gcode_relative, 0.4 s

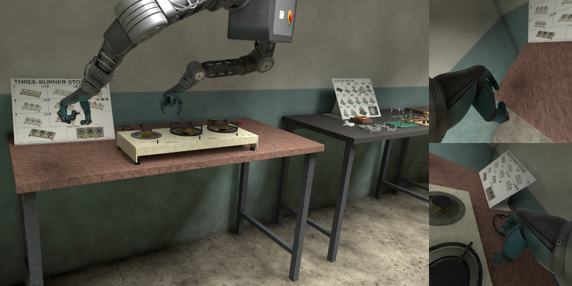R 442 -145 150, 2 0 -100, 98 20 2, 37, tips 15 11 124, 15 82 126, 6 43 74, -10 40 66. L 487 399 177, 1 -1 -100, -92 -39 0, 18, tips 17 -24 106, 17 -71 107, 6 -43 74, -10 -40 66. Base. Camera -439 1311 490, 39 -88 -27, -90 -42 6

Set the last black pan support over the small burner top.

T1 G91 G1 X86.5 Y-13.2 Z-1.6 A0.0 B0.8 C0.1 S36.9
T2 G91 G1 X0.0 Y0.0 Z0.0 A0.0 B0.0 C0.0 S18.6
